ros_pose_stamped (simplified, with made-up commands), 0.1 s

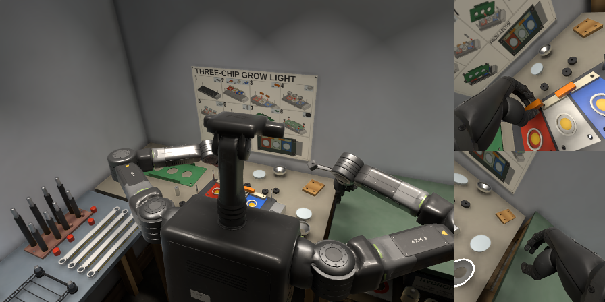R 479 -207 154, 0 0 -100, 100 -3 0, 26, tips 14 26 124, 23 67 125, 6 67 125, -10 41 66, -22 39 60. L 532 226 86, 0 -1 -100, -99 15 0, 9, tips 15 -33 124, 24 -57 125, 5 -57 125, -10 -42 56, -22 -42 51. Base. Camera -407 -222 896, 76 37 -54, 39 -92 -7
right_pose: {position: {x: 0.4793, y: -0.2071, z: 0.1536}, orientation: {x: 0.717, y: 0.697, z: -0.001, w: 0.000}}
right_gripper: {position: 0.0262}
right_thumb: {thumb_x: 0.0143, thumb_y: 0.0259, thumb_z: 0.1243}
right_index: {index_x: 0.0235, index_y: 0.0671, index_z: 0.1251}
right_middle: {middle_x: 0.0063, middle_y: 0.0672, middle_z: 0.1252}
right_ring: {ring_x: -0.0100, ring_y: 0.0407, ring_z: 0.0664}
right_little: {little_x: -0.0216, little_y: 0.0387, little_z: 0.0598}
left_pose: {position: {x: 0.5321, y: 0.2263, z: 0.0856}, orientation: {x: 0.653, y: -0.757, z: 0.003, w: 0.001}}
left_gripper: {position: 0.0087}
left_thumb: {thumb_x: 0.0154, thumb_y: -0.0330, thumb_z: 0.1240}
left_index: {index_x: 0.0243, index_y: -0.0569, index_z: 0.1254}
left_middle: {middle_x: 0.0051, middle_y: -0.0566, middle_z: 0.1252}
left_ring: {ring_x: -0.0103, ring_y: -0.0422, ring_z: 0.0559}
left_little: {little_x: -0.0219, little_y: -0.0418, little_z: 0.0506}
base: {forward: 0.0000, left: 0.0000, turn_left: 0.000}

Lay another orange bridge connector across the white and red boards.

right_pose: {position: {x: 0.4798, y: -0.2075, z: 0.1534}, orientation: {x: 0.717, y: 0.697, z: -0.001, w: 0.000}}
right_gripper: {position: 0.0261}
right_thumb: {thumb_x: 0.0144, thumb_y: 0.0258, thumb_z: 0.1239}
right_index: {index_x: 0.0230, index_y: 0.0678, index_z: 0.1251}
right_middle: {middle_x: 0.0071, middle_y: 0.0673, middle_z: 0.1249}
right_ring: {ring_x: -0.0100, ring_y: 0.0407, ring_z: 0.0658}
right_little: {little_x: -0.0213, little_y: 0.0386, little_z: 0.0598}
left_pose: {position: {x: 0.5325, y: 0.2256, z: 0.0814}, orientation: {x: 0.654, y: -0.757, z: 0.001, w: 0.001}}
left_gripper: {position: 0.0000}
left_thumb: {thumb_x: 0.0182, thumb_y: -0.0595, thumb_z: 0.1132}
left_index: {index_x: 0.0214, index_y: -0.0435, index_z: 0.1201}
left_middle: {middle_x: 0.0050, middle_y: -0.0444, middle_z: 0.1190}
left_ring: {ring_x: -0.0106, ring_y: -0.0424, ring_z: 0.0557}
left_little: {little_x: -0.0215, little_y: -0.0418, little_z: 0.0505}
base: {forward: -0.0001, left: 0.0001, turn_left: 0.000}
